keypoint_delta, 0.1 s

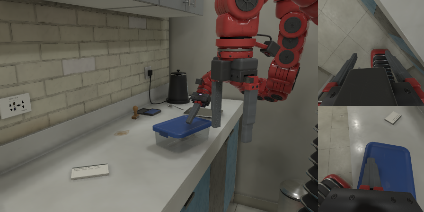R 124 340 1048, -48 69 -54, -76 -1 65, 0. L 139 173 484, 0 100 1, -41 0 91, 80. Camera 463, 0 25 97, 100 1 0

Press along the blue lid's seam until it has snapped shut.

R527506507513505498512506497 L500500500500500500500500500
